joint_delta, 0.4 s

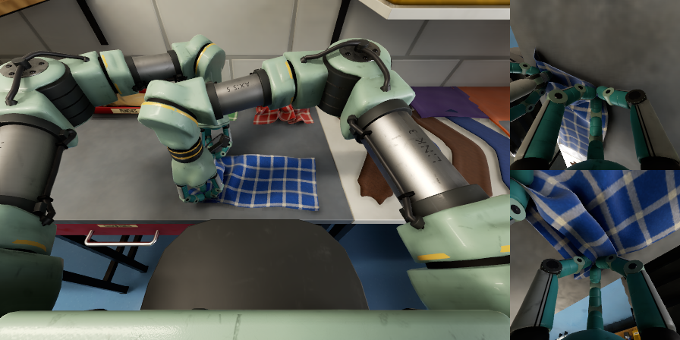R joints 100 -6 -94 101 -113 101 56, 350 127 797, 0 0 -100, -94 -34 0, 7, tips 0 -14 144, 9 5 143, -9 6 143. L joints 97 24 -97 84 -108 122 47, 469 117 805, -37 2 -93, 82 49 -31, 1, tips 0 11 144, 7 -2 141, -8 -2 142. Torso joints 178. Base. Head 0 52. Camera 101 1 1207, 62 0 -79, 0 -100 0

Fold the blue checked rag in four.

R500482502488500500505527t500489502i515508504m488506504 L500500500499500500499514t500480486i476512482m524512480 B500500500
